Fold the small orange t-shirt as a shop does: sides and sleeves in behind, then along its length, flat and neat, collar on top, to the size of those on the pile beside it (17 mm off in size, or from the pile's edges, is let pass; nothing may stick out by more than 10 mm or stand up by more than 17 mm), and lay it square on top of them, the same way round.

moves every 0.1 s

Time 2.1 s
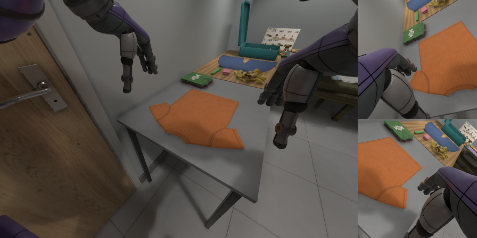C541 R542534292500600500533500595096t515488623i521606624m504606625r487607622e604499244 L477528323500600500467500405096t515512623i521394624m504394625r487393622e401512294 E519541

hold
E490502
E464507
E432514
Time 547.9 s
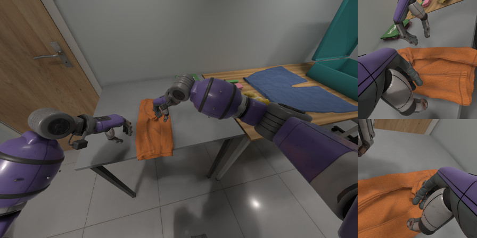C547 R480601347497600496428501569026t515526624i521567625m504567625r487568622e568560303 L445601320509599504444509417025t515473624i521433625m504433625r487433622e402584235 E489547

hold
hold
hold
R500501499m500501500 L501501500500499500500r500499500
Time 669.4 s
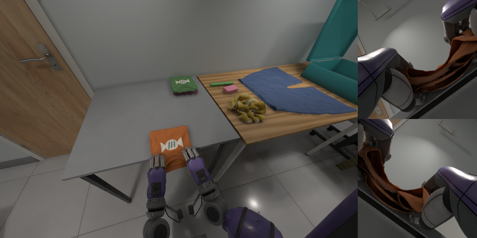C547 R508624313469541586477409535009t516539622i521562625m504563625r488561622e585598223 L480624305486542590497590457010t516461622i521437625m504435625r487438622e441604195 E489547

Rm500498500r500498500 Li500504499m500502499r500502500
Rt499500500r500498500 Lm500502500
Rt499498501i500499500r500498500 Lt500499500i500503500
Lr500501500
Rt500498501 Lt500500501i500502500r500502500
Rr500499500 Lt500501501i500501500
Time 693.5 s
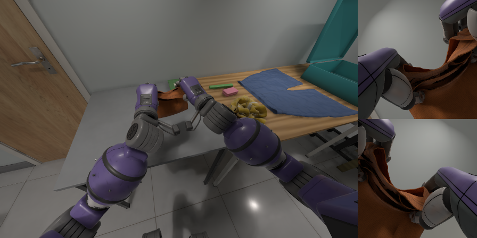C547 R502570355468562572469422554005t516539623i521560624m504560624r488557622e586587273 L475570346484562577505578438005t515459623i521440625m504439625r487443622e436598249 E489547

R500502503 B552488490
B558487488
B562486488
B563486488
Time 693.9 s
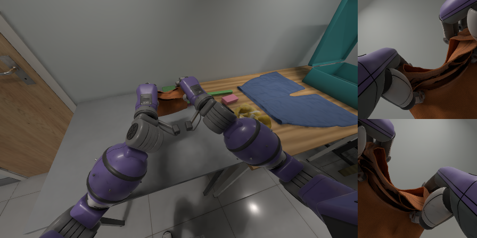C547 R502570355468562572469422554005t516539623i521560624m504560624r488557622e585586269 L475570346484562577505578437005t515459623i521440625m504439625r487443622e436598244 E489547

B563486488
B560486488
B553487490
B545489491
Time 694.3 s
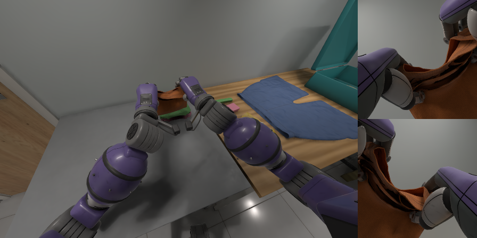C547 R502570355468562571469422554005t516539623i521560624m504560624r488557622e585586269 L475570346484563576505578437005t516459623i521440625m504439625r487443622e436597245 E489547

B536492493
B526495495
B515497497
hold
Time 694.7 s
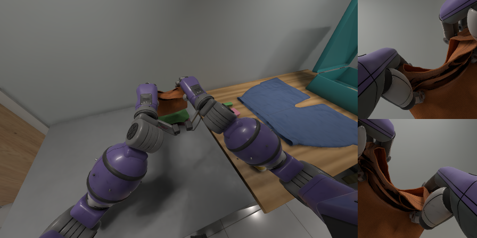C547 R502570355468562571469422554005t516539623i521560624m504560624r488557622e586586271 L475570346484563576505578437005t516459623i521440625m504439625r487443622e437597247 E489547

hold
hold
hold
L500501501
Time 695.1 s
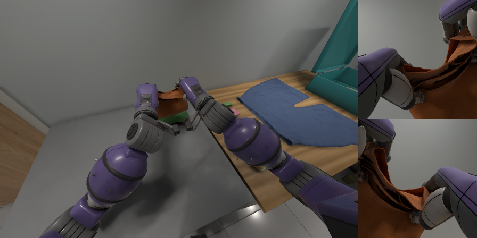C547 R502570355468562572469422554005t516539623i521560624m504560624r488557622e586586272 L475570346484562577505578437005t516459623i521440625m504439625r487443622e436598248 E489547

hold
hold
hold
hold
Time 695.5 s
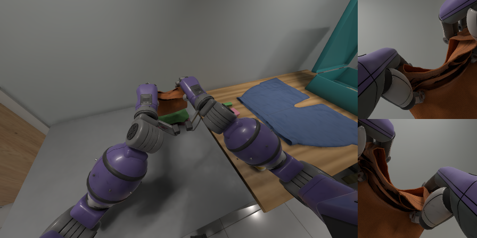C547 R502570355468562572469422554005t516539623i521560624m504560624r488557622e586586272 L475570346484562577505578437005t516459623i521440625m504439625r487443622e436598248 E489547

hold
hold
hold
hold
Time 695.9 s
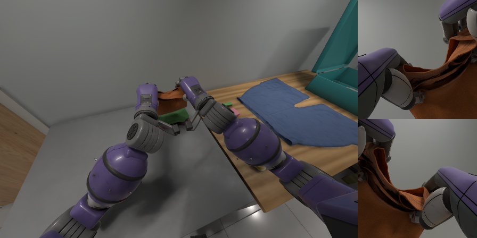C547 R502570355468562572469422554005t516539623i521560624m504560624r488557622e586586272 L475570346484562577505578437005t516459623i521440625m504439625r487443622e436598248 E489547

hold
hold
hold
R500500502 L499500502
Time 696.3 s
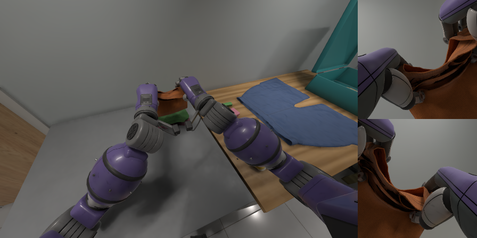C547 R502570355468562572469422554005t516539623i521560624m504560624r488557622e586586272 L475570346484562577505578437005t516459623i521440625m504439625r487443622e436598248 E489547

R499500505 L499500505
R498500509 L499500509e497496507
R497500513 L498501512e494493510
R497500516500499500500 L497501515500499500500e492490513
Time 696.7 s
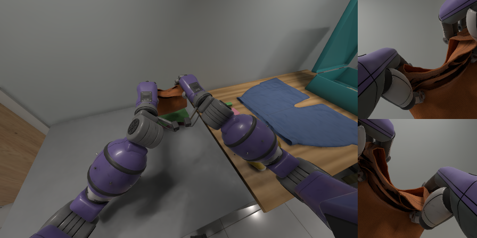C547 R501570360468562572469422554005t516539623i521560624m504560624r488557622e584586274 L474570350484562577505578437005t516459623i521440625m504439625r487443622e435596251 E489547

R496501519 L496501519e494490514
R496501522 L496500522
R495501523 L495501522
R495501524500499500500 L495501523500499500500
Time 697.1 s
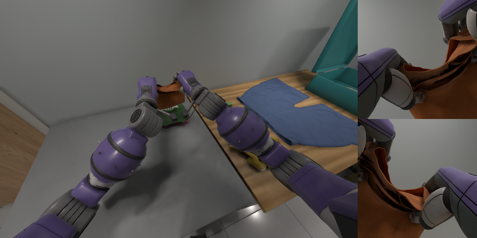C547 R499571368468562571468422554005t516539623i521560624m504560624r488557622e581584279 L472571358484562576505578438005t516459623i521440625m504439625r487443622e434592256 E489547

R495501525 L495501525
R496501525 L496501524
R496501525500499500500 L496501524
R495501523 L495501523500499500500e502491513
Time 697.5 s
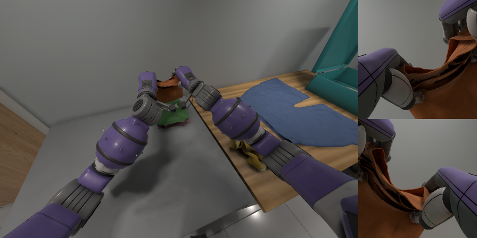C547 R497571380467563571467422554005t516539623i521560624m504560624r488557622e576581285 L470571370483563576506578437005t516459623i521440625m504439625r487443622e437589262 E489547

R496501521 L496501521e502491512
R496501519 L497501518e503492510
R497501516 L497501515
R497502513 L497502513
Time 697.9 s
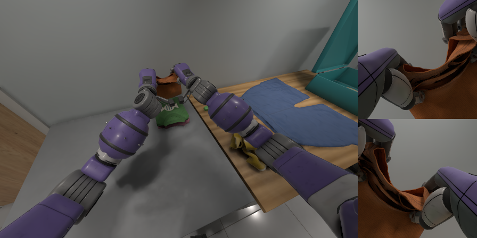C547 R495572387467563571467422553005t516539623i521560624m504560624r488557622e572578290 L469572377482563576507578437005t516459623i521440625m504439625r487443622e438586266 E489547

R498503512500499500500 L497503512
R497503512 L498503511
R498504512 L498504511500499500500
R497505512 L497505512
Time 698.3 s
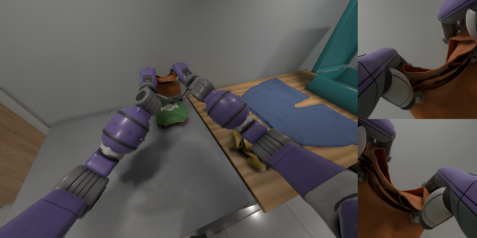C547 R494573392466563570467422553005t516539623i521560624m504560624r488557622e569577292 L468573382482563576507578437005t516459623i521440625m504439625r487443622e440584269 E489547

R498505512 L497505512
R497506511 L497505511
R498505510 L498506510
R498506510 L498506509
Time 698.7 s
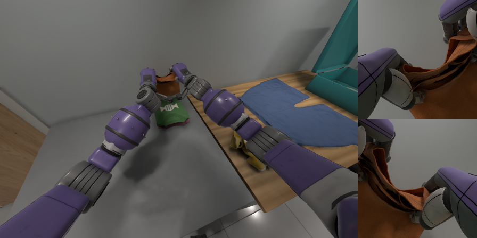C547 R493576397466563570467422553005t516539623i521560624m504560624r488557622e566576294 L467576387482563576507578437005t516459623i521440625m504439625r487443622e441582271 E489547

R498506509 L498506509
R498505508 L498505508
R498504507 L499505507
R498504506 L499504506
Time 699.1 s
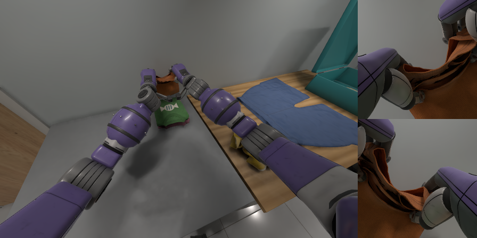C547 R492578401466563570467422553005t516539623i521560624m504560624r488557622e562575296 L466578391482563576507578437005t516459623i521440625m504439625r487443622e443581272 E489547

R499504505500499500500 L499503505
R500503504 L499502503
R500501502 L499502502
L499501501500499500500
